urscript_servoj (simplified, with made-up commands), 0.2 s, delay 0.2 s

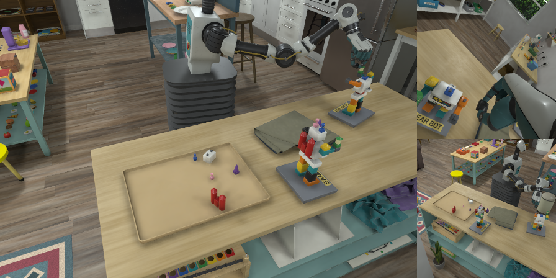R joints 79 17 59 -24 -106 38, 613 -472 296, 0 0 -100, 40 -91 0, 10, tips 15 28 124, 15 62 125, 7 45 63, -10 43 56, -22 42 51. Torso joints 262. Base. Camera -278 -1532 833, 15 77 -62, 98 -20 -1
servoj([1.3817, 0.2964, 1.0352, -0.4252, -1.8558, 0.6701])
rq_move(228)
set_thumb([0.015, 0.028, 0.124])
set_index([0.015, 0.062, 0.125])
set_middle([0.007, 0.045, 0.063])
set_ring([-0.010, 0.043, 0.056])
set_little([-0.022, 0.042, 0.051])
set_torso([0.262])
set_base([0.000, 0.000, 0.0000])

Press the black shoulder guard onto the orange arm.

servoj([1.3935, 0.2892, 0.8580, -0.4089, -1.6946, 0.7320])
rq_move(255)
set_thumb([0.016, 0.043, 0.120])
set_index([0.017, 0.048, 0.121])
set_ring([-0.010, 0.043, 0.055])
set_little([-0.021, 0.041, 0.051])
set_base([0.000, 0.000, 0.0003])
